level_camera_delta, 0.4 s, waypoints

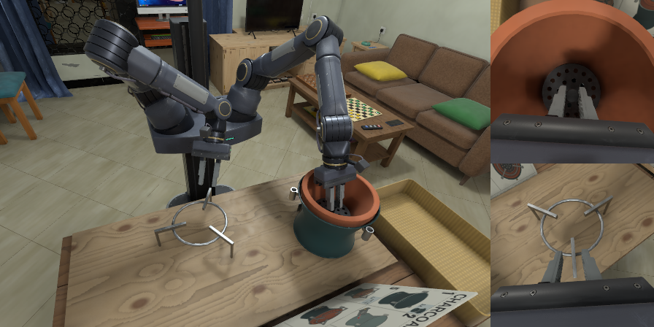R -85 560 573, -9 78 -62, -99 0 14, 30. L 290 561 502, 15 93 -34, -92 0 -40, 20. Base. Camera 1526, 3 64 77, 100 -5 0

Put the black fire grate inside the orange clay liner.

R500500500 L500500500500499500517
